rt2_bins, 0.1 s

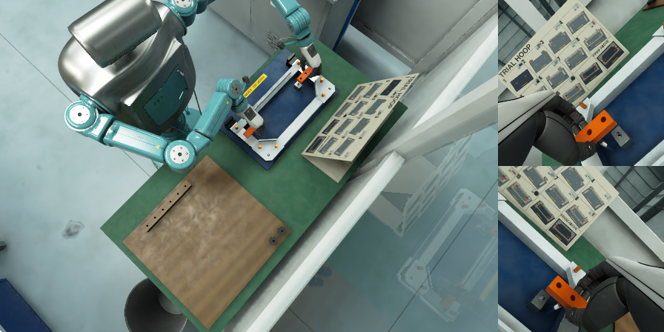R 456 109 109, 0 0 -100, 99 -15 0, 20, tips 16 30 124, 22 65 125, 5 65 125. L 505 434 109, 0 0 -100, -99 15 0, 20, tips 16 -30 124, 21 -65 125, 5 -65 125. Base. Camera 671 -247 1201, -13 19 -97, 83 56 0

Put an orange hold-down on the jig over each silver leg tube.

0 128 128 124 128 128 128 240 128 128 128 128 128 128 128 128 128 127 129 124 128 128 128 240 128 128 128 128 128 128 128 128 128 128 128 128
